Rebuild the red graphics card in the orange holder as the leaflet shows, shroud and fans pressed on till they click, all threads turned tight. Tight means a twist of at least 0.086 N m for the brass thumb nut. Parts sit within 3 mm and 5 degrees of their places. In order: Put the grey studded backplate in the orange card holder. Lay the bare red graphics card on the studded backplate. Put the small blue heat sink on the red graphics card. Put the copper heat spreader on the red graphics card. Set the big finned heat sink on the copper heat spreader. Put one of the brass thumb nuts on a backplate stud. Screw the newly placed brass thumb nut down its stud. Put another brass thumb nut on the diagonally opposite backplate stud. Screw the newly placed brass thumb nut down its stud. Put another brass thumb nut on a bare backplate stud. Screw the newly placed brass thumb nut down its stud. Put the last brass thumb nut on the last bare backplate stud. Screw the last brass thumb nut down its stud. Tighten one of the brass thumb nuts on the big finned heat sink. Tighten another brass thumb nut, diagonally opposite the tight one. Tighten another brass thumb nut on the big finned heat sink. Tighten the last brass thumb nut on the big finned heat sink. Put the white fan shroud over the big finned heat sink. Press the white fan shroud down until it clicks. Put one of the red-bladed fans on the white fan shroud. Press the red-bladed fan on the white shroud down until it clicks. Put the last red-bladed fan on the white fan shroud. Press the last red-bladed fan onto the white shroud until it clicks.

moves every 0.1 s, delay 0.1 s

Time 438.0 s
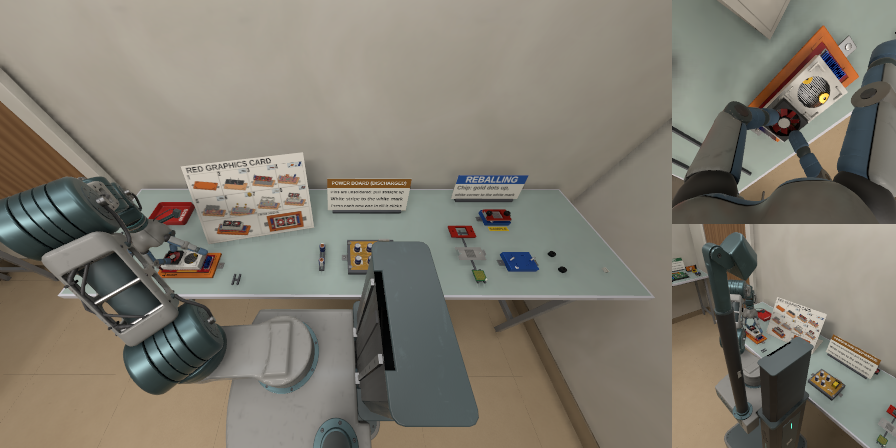C552 R356667347499600500499500400027t500477657i624500638m500523657r376500638e398564302 E410552

R500512501t500500502m500493500
R500508502
R500505502
R501501501t500501500m500501500
R501498499t500499500m500506500
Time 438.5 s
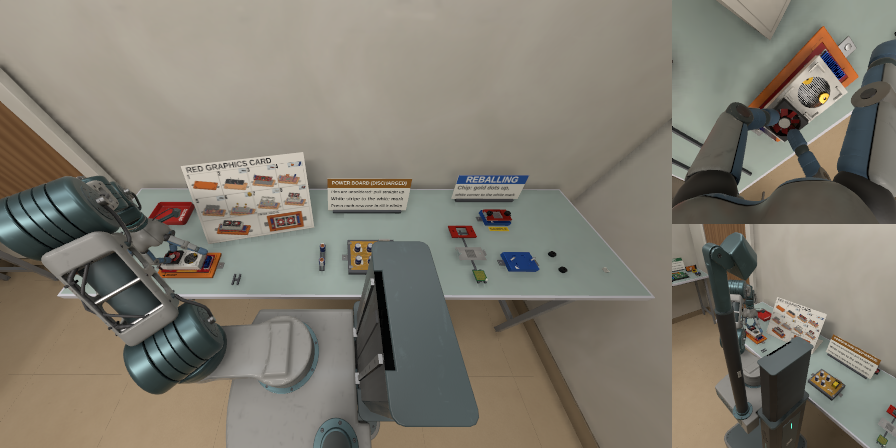C552 R357666347500600500499500400021t500479657i624500638m500519658r376500638e398564302 E410552

R500496499t500497500m500507500
R500496500t500498500m500503500
R500498500t500499500m500499500
Rt500501500
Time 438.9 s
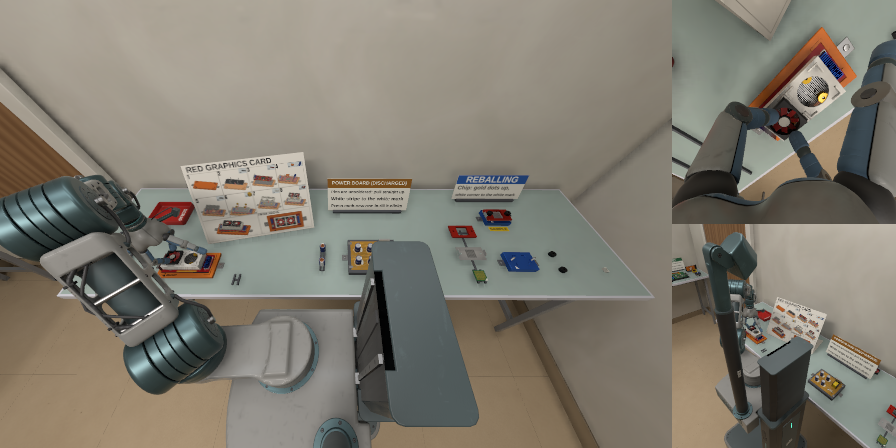C552 R357665347500600500499500400028t500477658i624500638m500524657r376500638e399563301 E410552

hold
hold
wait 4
Rt500511500i494500505m500491500r506500505
Ri483500513r517500513
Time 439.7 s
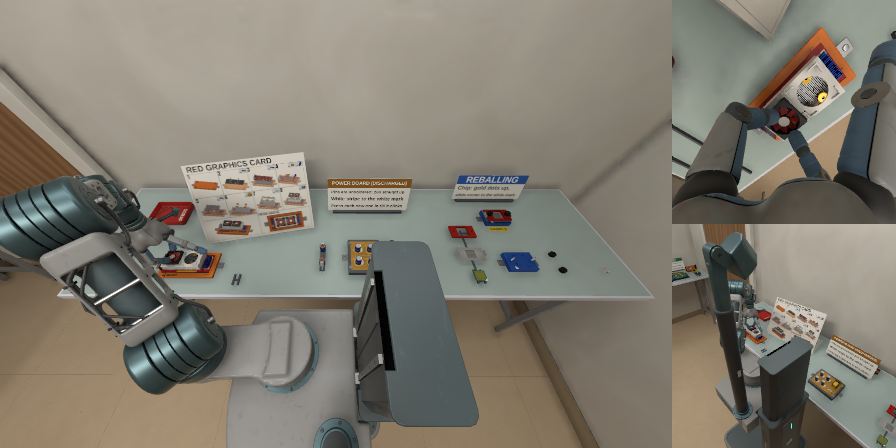C552 R357665347500600500499500400025t500478658i624500639m500522658r376500639e399563301 E410552

Ri487500510m500491500r513500510
Rt500503500i480500513r520500513
Ri480500511r520500511
Ri479500510r521500510
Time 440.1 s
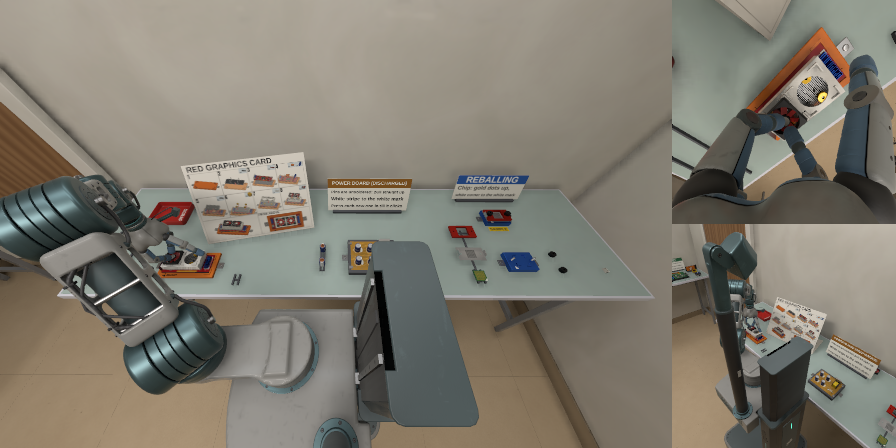C552 R357665347500600500499500400005t500489658i605500652m500512658r395500652e399563301 E410552

Ri478500509r522500509
Ri478500507r522500507
Ri478500506r522500506
Ri477500504r523500504
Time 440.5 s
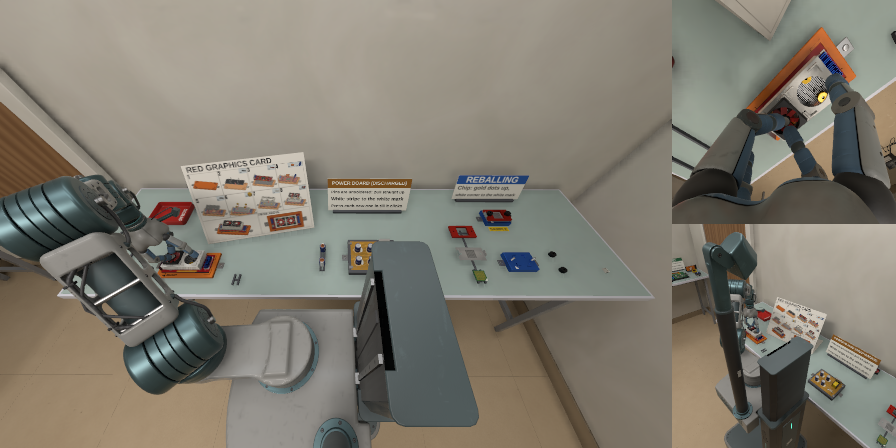C552 R357665347500600500499500400004t500489658i579500663m500512658r421500663e399563301 E410552

Ri477500503r523500503
Ri477500501r523500501
Ri477500500r523500500
R500495500i477500498r523500498
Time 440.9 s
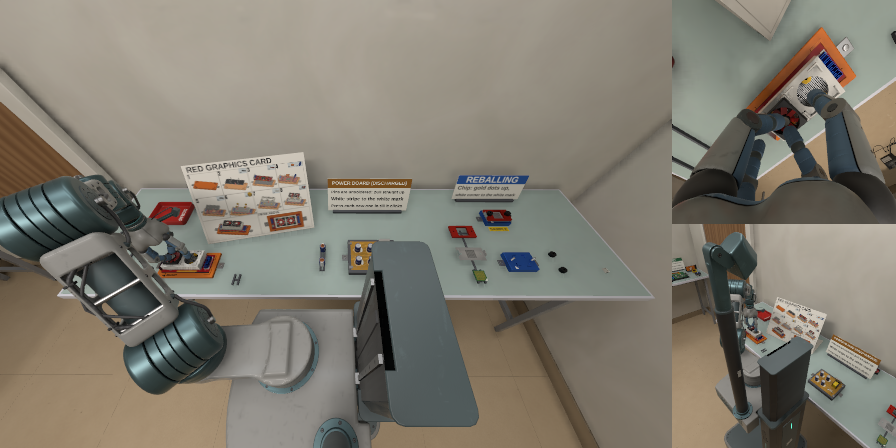C552 R357665347500600500499500400004t500489658i552500667m500512658r448500667e399563301 E410552

R500487500i478500497r522500497
R508481500505500506500i478500495r522500495
R522478499513500516500i478500494r522500494
R534478497519500523500i483500494r517500494
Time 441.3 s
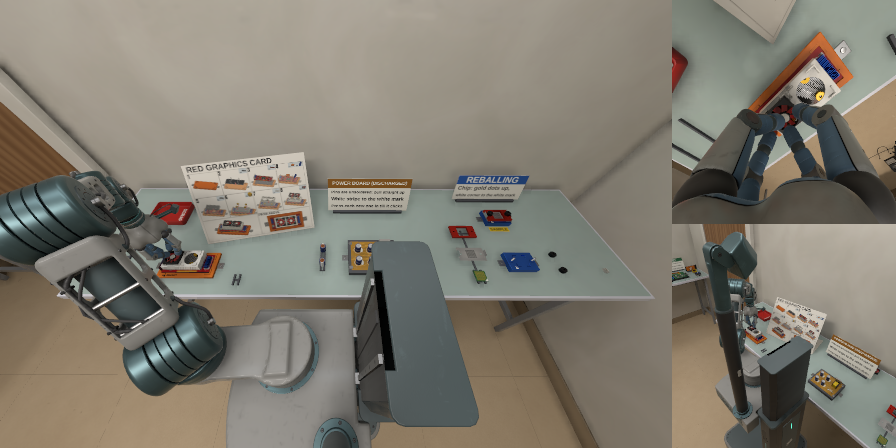C552 R360660347494600505499505400004t500489658i526500663m500512658r474500663e403561298 E410552

R539481496521500526500i489500495r511500495
R533487497519500524500
R524492498514500518500
R514496499508500510500
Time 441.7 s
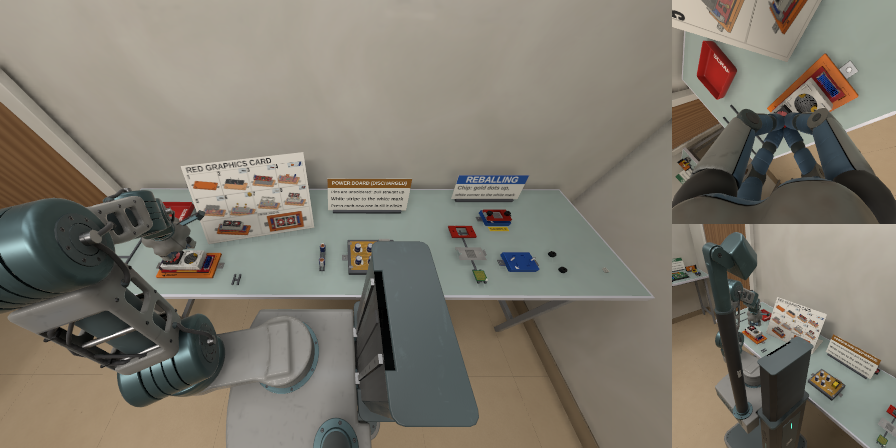C552 R372652347461586531493531405004t500489658i513500658m500512658r487500658e421550278 E410552

hold
R501500501
hold
hold
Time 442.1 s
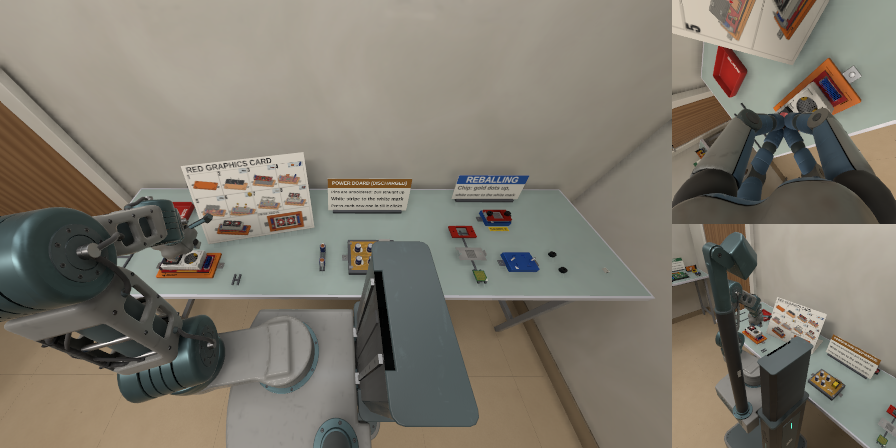C552 R375651347456583535491535407004t500489658i513500658m500512658r487500658e424549275 E410552

hold
B495500500
B487500500
B477500500
B468500500
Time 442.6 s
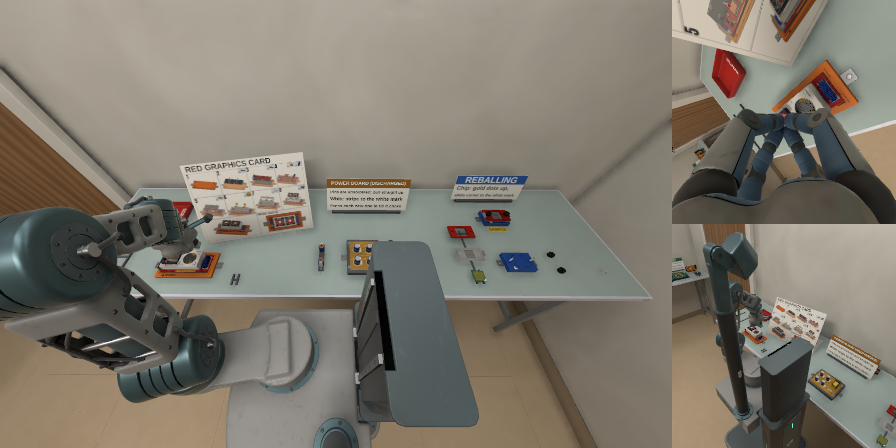C552 R375652347456583535491535407004t500489658i513500658m500512658r487500658e425549275 E410552

B460500500
B452500500
B445500500
B440500500
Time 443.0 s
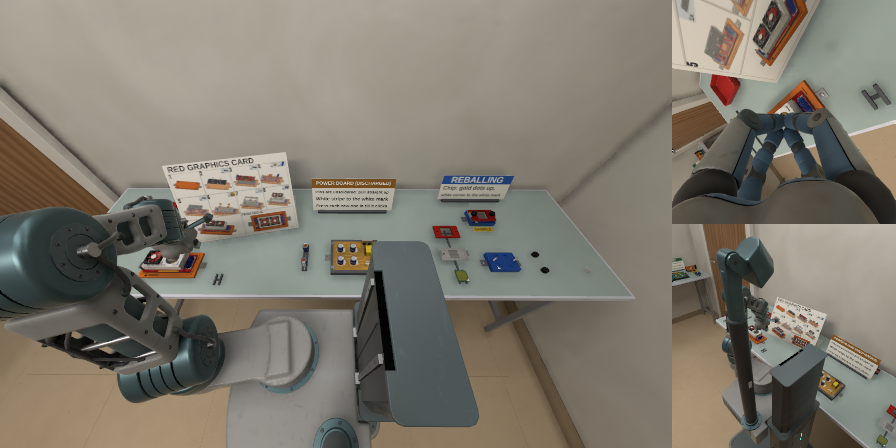C552 R375652347456583535491535407004t500489658i513500658m500512658r487500658e425549275 E410552

B436500500
B433500500
B431500500
B431500500
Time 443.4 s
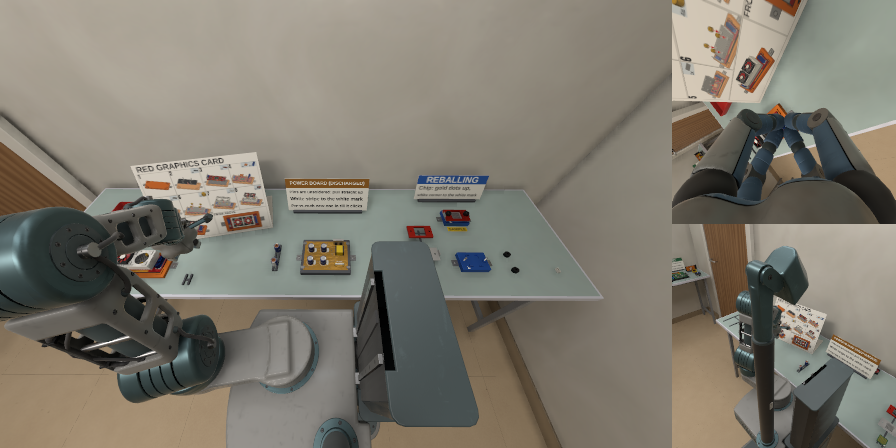C552 R375651347456583535491535407004t500489658i513500658m500512658r487500658e424549275 E410552

B432500500
B435500500
B439500500
B444500500
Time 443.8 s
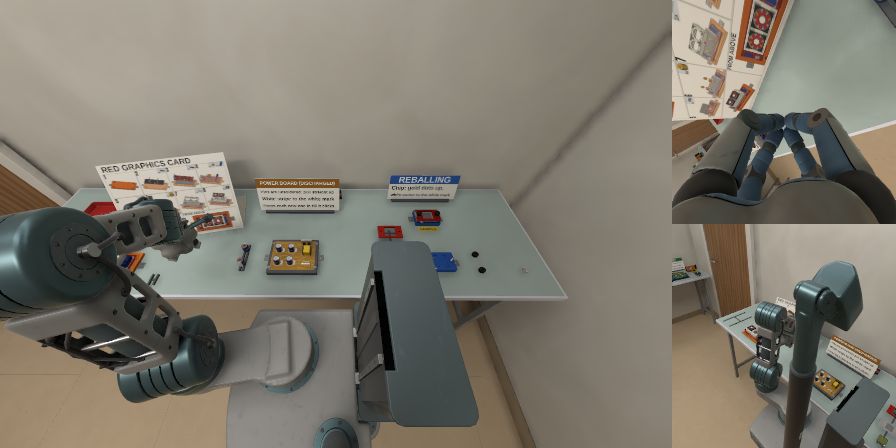C552 R375651347456583535491534407004t500489658i513500658m500512658r487500658e424549275 E410552

B449500500
B456500500
B465500500
B474500500
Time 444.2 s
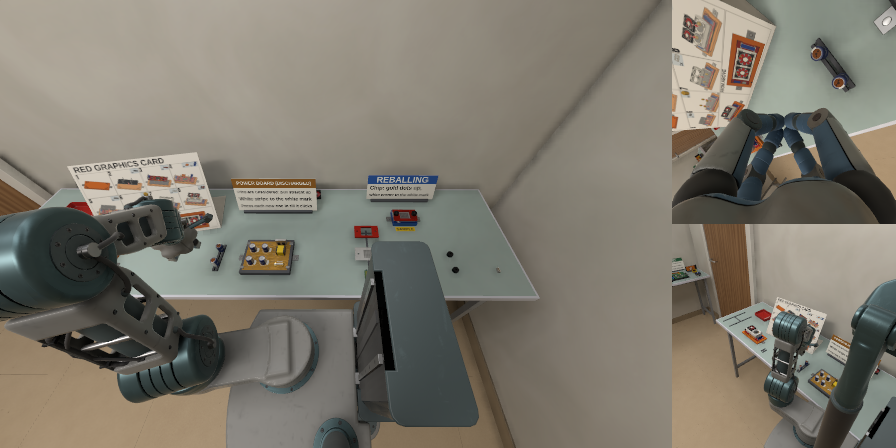C552 R375651347456583535491534407004t500489658i513500658m500512658r487500658e424549275 E410552

B483500500
B492500499
hold
hold
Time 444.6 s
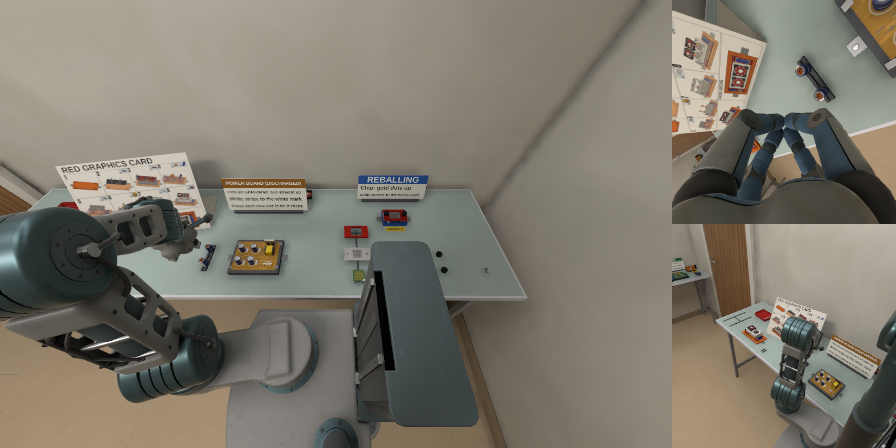C552 R375651347456583535491534407004t500489658i513500658m500512658r487500658e424549275 E410552

hold
hold
R508501501500502500500
R518502502499504499500
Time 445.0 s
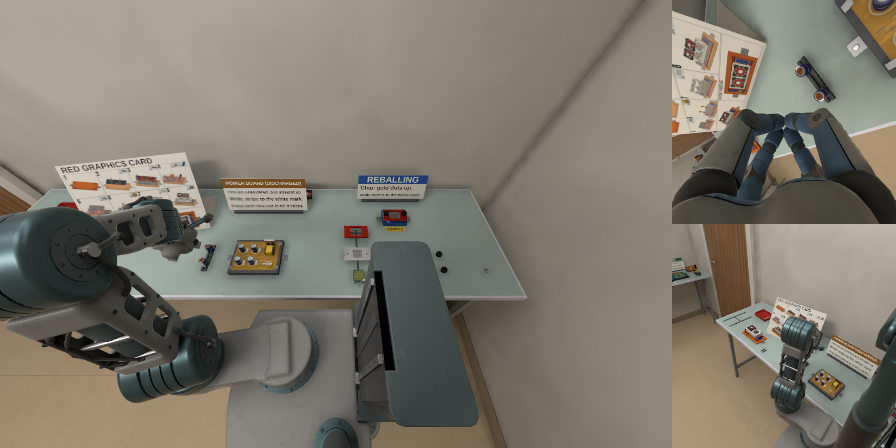C552 R375651347456583535491534407004t500489658i513500658m500512658r487500658e424549275 E410552

R532503504499506498500
R543505506499509498500
R551506508499511498500e510504493
R554506508498511497500e512505494
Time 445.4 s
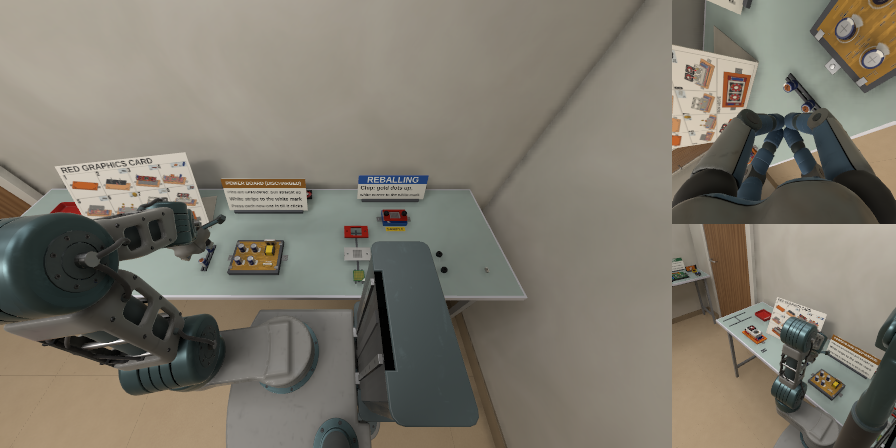C552 R387653348461584538484534407004t500489658i513500658m500512658r487500658e426549274 E410552

R557506506498512497500e511503498
R556506509499512497500
R554507510500512497500
R554506510500512497500
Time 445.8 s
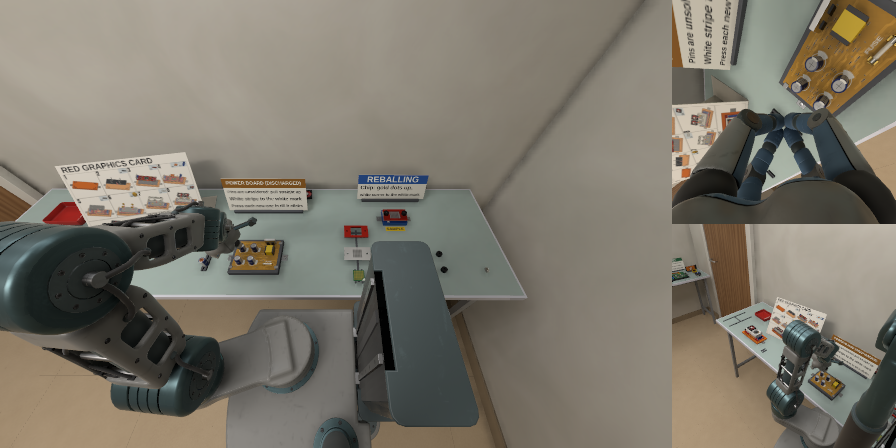C552 R410655352470586542470533411004t500489658i513500658m500512658r487500658e430550273 E410552

R552506517500513498500
R549506526501513498500
R544505533502512499500
R540504538503512499500
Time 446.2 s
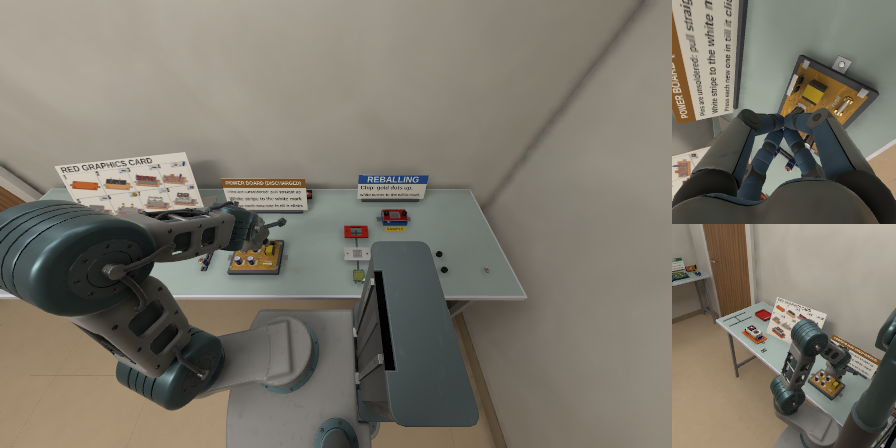C552 R432658359480586546455534417004t500489658i513500658m500512658r487500658e434551280 E410552

R536504542503512500500
R534504543502512501500
R534503544501510504500
R534503545499509508500
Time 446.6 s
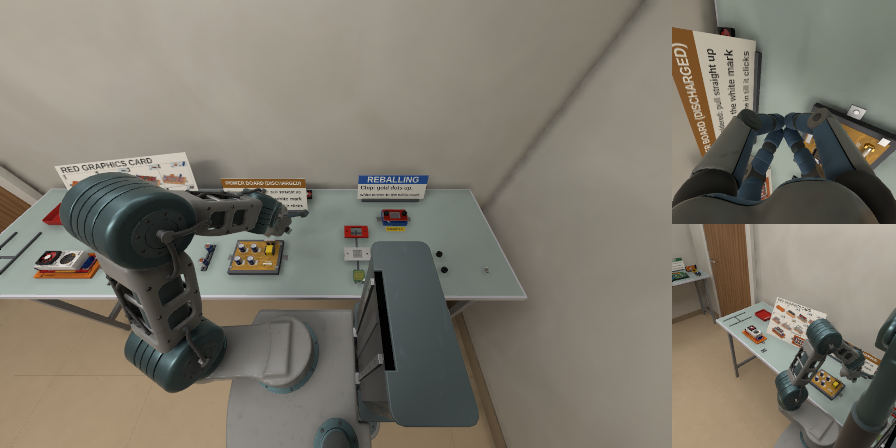C552 R448659376488585552442536427004t500489658i513500658m500512658r487500658e439554294 E410552

R534503545495507514500
R534504545492506518500
R536504545490504522500
R535504544488503525500
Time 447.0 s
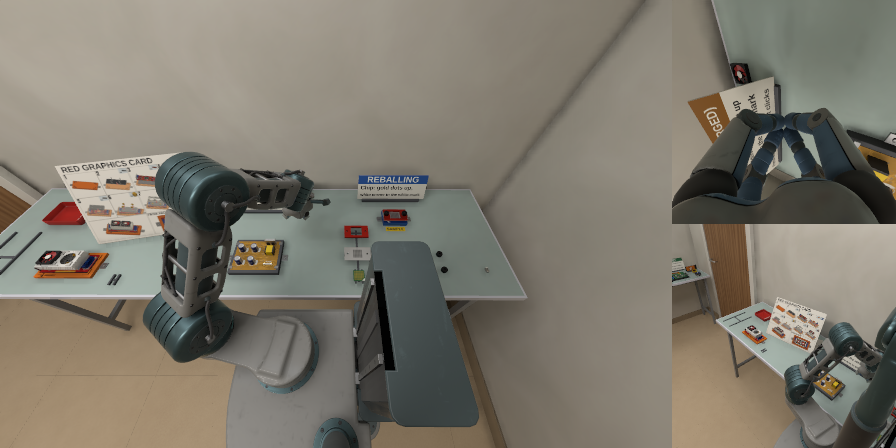C552 R462661395479585548429520433004t500489658i513500658m500512658r487500658e452561314 E410552

R536504543487502526500e572536567
R535504542486502525500
R530505538487502522500
R524506533489501520500
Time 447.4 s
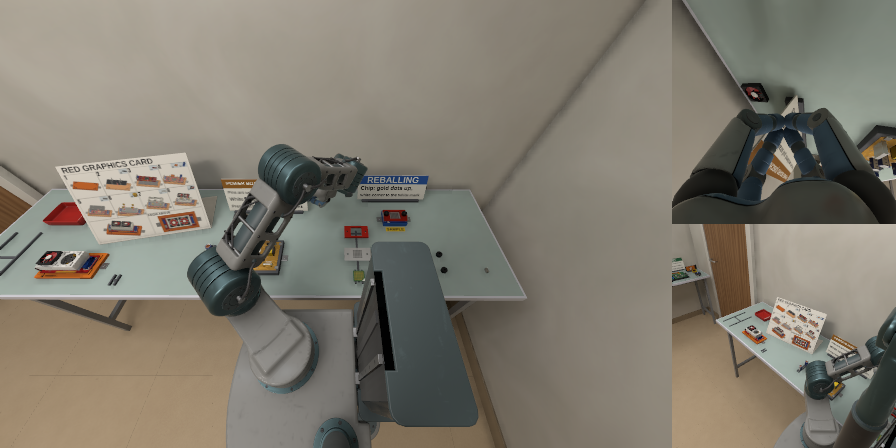C552 R476663413451581533426481436005t500489658i513500658m500512658r487500658e480577341 E410552

R517507530491501518500
R507512529492501515500
R495518528493501512500
R483519522496500507500
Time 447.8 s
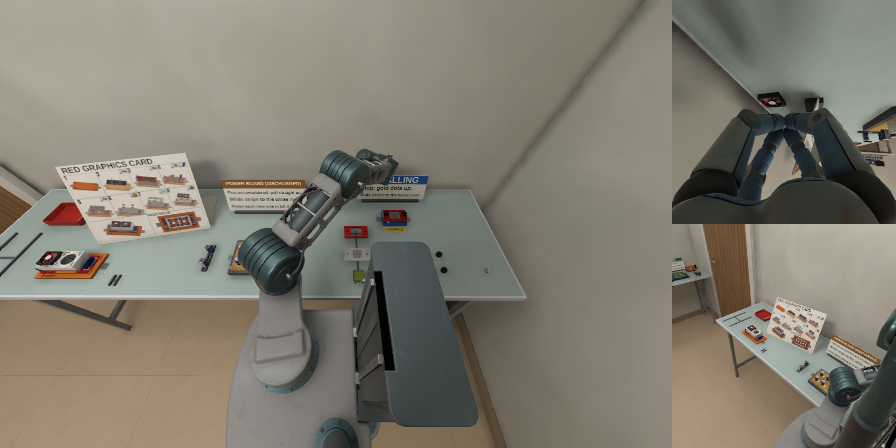C552 R483666425433571522433454442005t500489658i513500658m500512658r487500658e505593360 E410552

R479518516499500504500e503515514
R479514511e496504509
R485512507e493502505
R492506504e494503503
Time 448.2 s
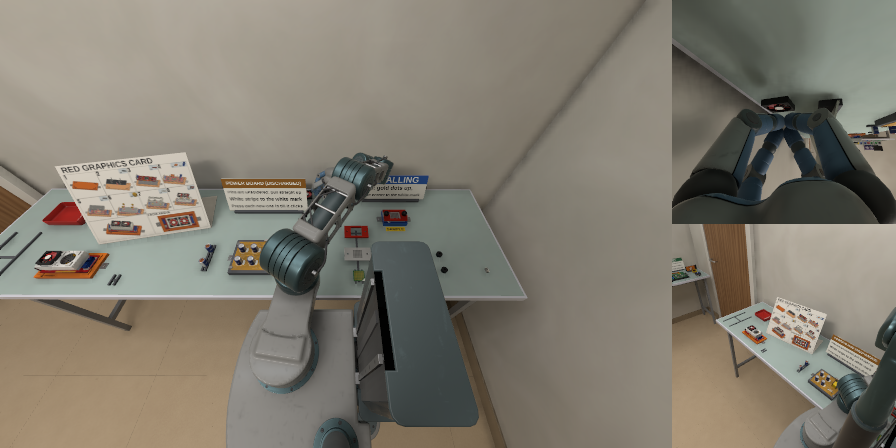C552 R476673433428567519436447444005t500489658i513500658m500512658r487500658e510602367 E410552

R496502502e497501501
hold
hold
hold
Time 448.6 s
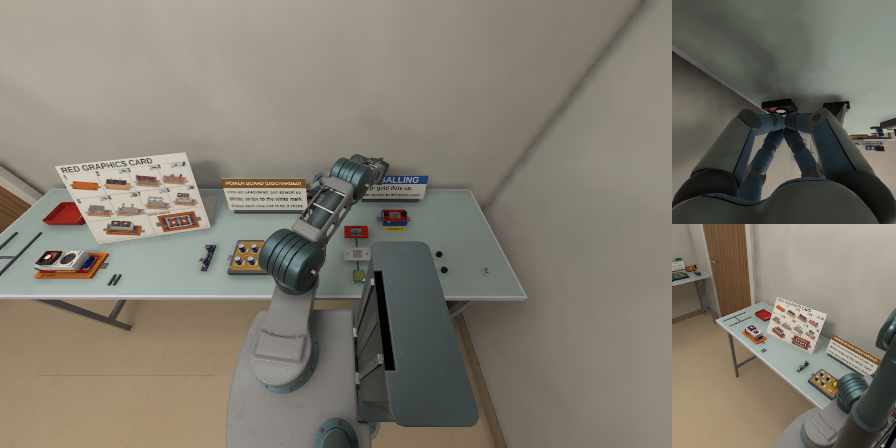C552 R474675434428567519436447444005t500489658i513500658m500512658r487500658e508603368 E410552

hold
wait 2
R495501502
R490503504
R486504506
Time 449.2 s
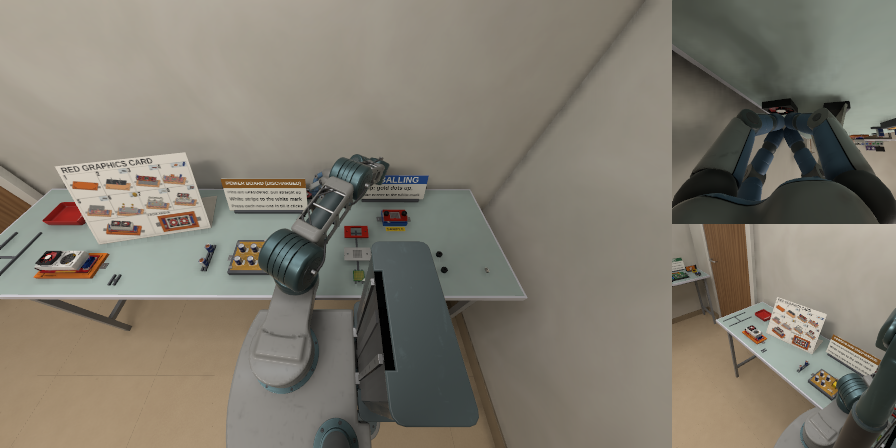C552 R473675434428567520436447444005t500489658i513500658m500512658r487500658e508602368 E410552

R485504507
R486505507
R488506506
R493507503
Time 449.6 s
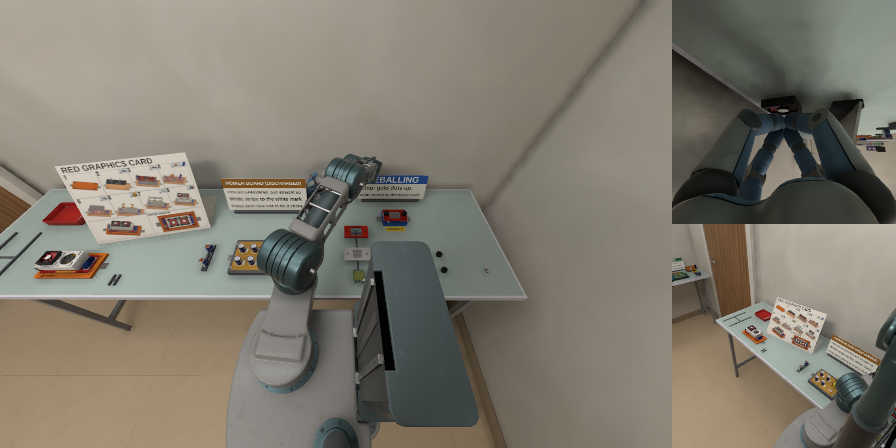C552 R467677437428567519436447444005t500489658i513500658m500512658r487500658e504604370 E410552

R498507501
hold
hold
R500501500i498500500
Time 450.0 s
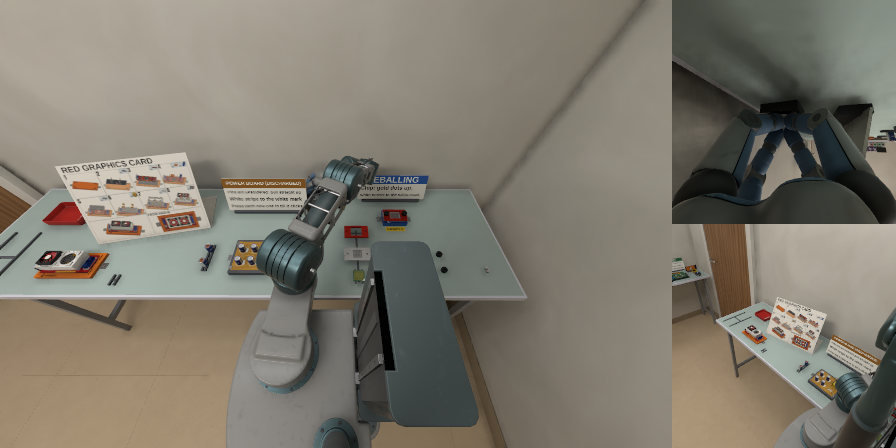C552 R466680438428567519436447444005t500489658i512500658m500512658r487500658e503606371 E410552

hold
Ri497500500
R503501499499501499500
R508501498i498500499
R513501496500501499500i498500498
R517501495500502499500
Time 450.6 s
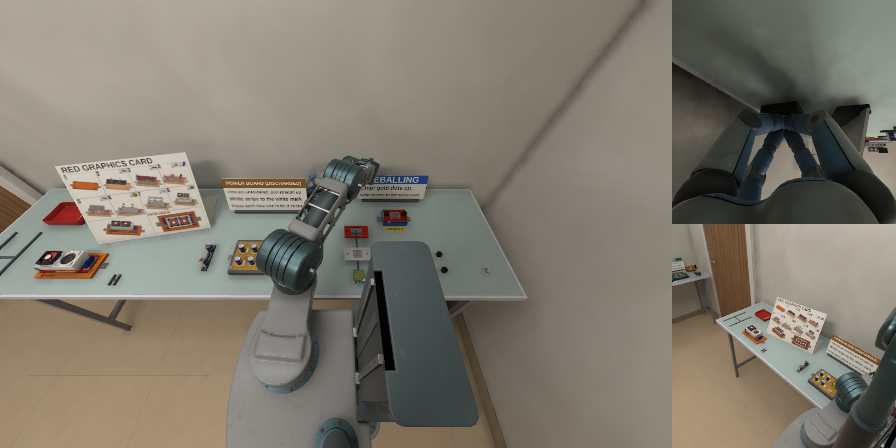C552 R468680437429567520435448445005t500489658i511500658m500512658r487500658e504605370 E410552

R518501495499502499500i499500498
R517501495499502498500i500500499
R518501494i500500501
R515499492500502499500i499500500
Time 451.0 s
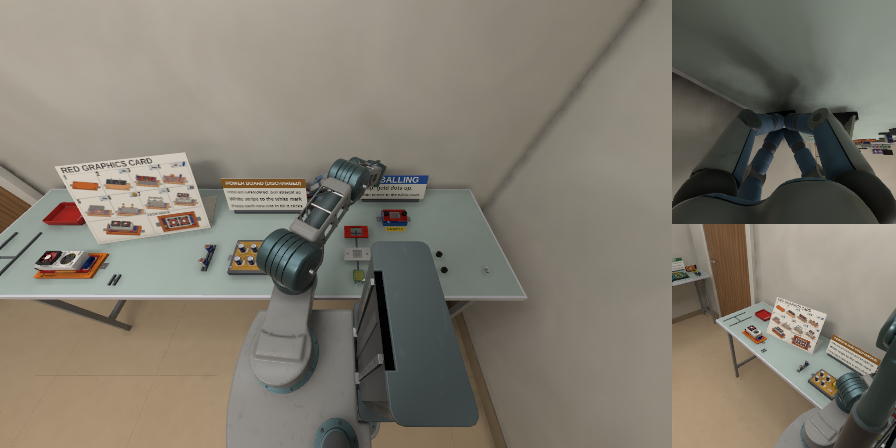C552 R475680435430569521433448447005t500488658i513500657m500512658r487500658e507604368 E410552

R515499491499502498500
R514499490499502498500
R513500489499503498500
R512500487499503498500
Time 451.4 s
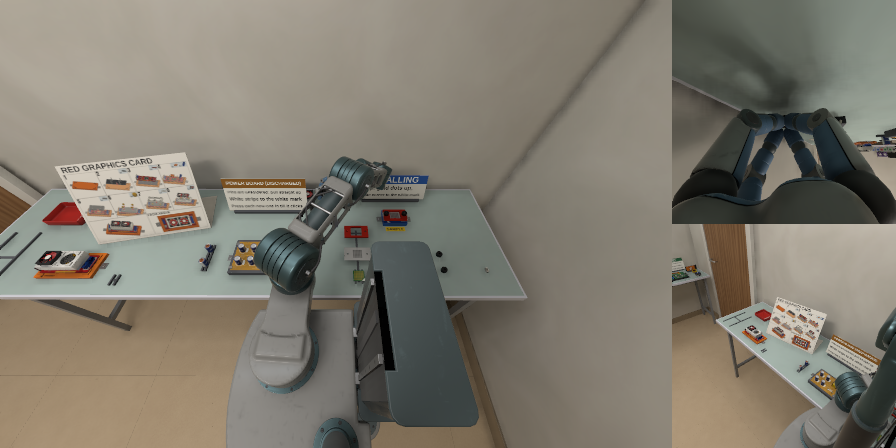C552 R481680431433570523430449449005t500488658i513500658m500512658r487500658e509600366 E410552

R511500485499503497500
R510500484499503497500
R509499484498504497500
R509499484498504497500
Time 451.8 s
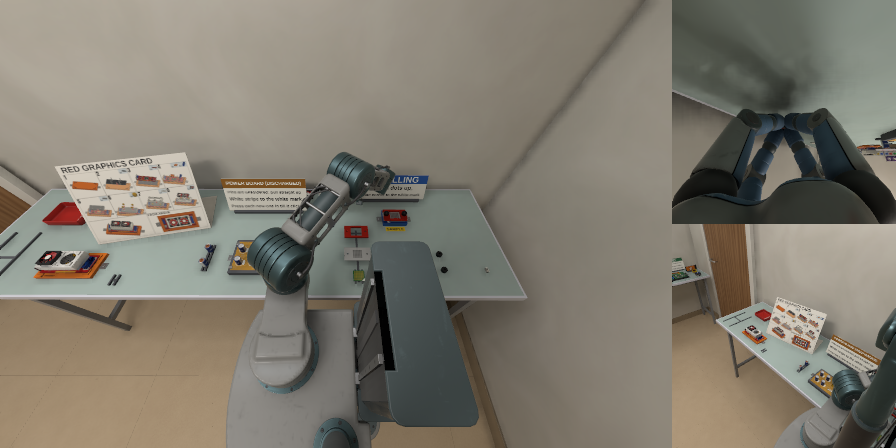C552 R486680425436573525426451454005t500488658i513500658m500512658r487500658e508594361 E410552

R509500483498503497500
R509500483499503497500
R508500483499504497500
R508499483499504497500
